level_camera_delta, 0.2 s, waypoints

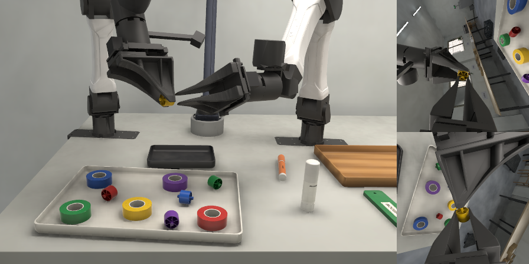R -53 155 668, 24 85 -47, 50 -52 -69, 24. L -27 158 686, -83 -6 -55, 24 86 -45, 16. Camera 1152, 1 31 95, 100 -2 0

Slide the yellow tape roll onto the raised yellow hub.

R500500500500500500490 L495500497500500500500
